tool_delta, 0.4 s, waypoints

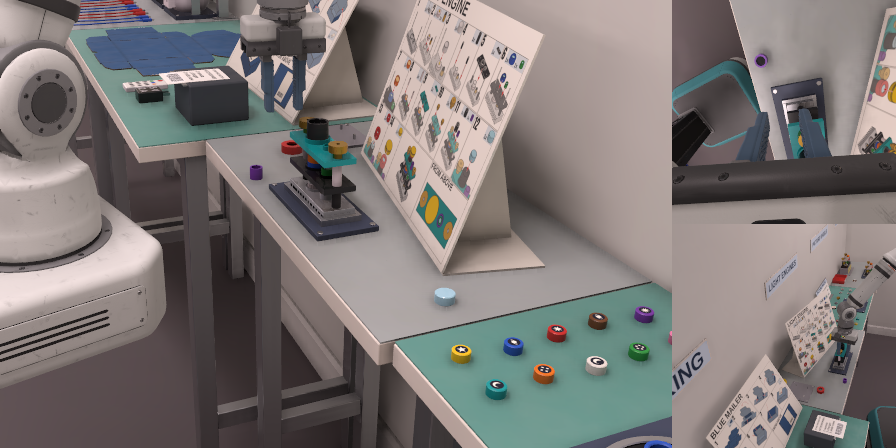R -67 347 1148, 0 100 1, 95 -1 30, 31. Base. Camera 481, 1 42 91, 100 -2 0

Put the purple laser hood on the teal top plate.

R545470579500500489500 B500500500
